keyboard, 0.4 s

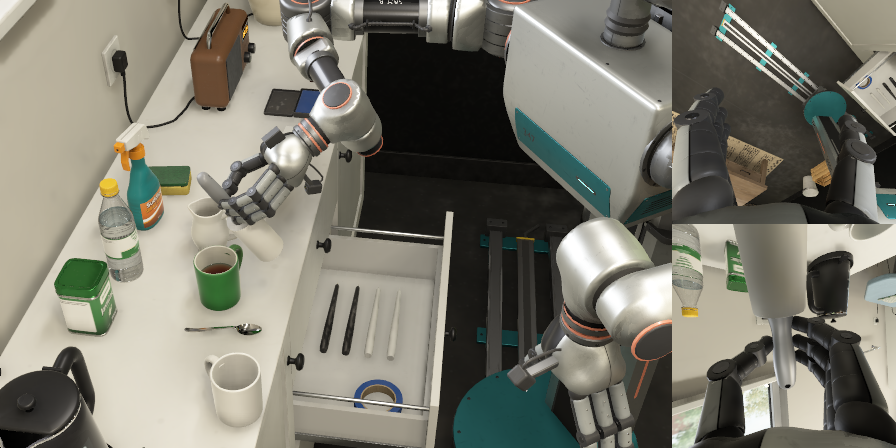R -167 864 1070, -78 48 -40, 46 0 -89, 18, tips 0 -20 145, 23 16 146, 0 16 147, -23 18 147. L 260 812 617, 0 100 0, -43 0 90, 126, tips 0 76 145, 23 -74 147, 0 -74 147, -23 -74 147. Base. Camera 1625, 0 65 76, 100 0 0

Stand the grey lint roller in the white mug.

R> d6 r5 s96 k7 q7 j11 x15
